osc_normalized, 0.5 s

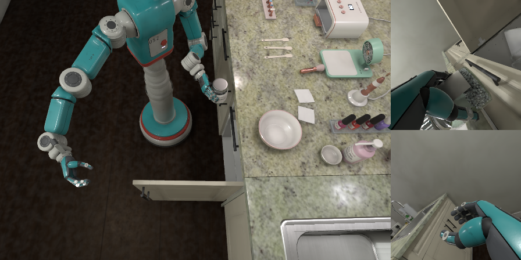R 412 -474 987, 73 68 3, 68 -73 -6, 27, tips 10 13 82, 14 49 82, 3 49 83, -8 50 80, -18 51 72. L 386 67 874, 75 57 -32, -61 79 0, 61, tips 10 2 82, 14 -68 82, 3 -68 83, -8 -68 80, -18 -70 66. Camera 709 -335 1647, -30 27 -92, 63 78 3

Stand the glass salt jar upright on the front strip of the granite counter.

[-0.015, 0.000, 0.285, -0.007, -0.030, -0.001, 0.16, 0.000, 0.000, 0.000, 0.000, 0.000, 0.000, 0.000, 0.000, 0.000, 0.000, 0.000, 0.000, 0.000, 0.000, 0.000, 0.001, 0.004, 0.235, 0.000, 0.000, 0.000, -0.44, 0.000, 0.000, 0.000, 0.000, 0.000, 0.000, 0.000, 0.000, 0.000, 0.000, 0.000, 0.000, 0.000, 0.000, 0.000]
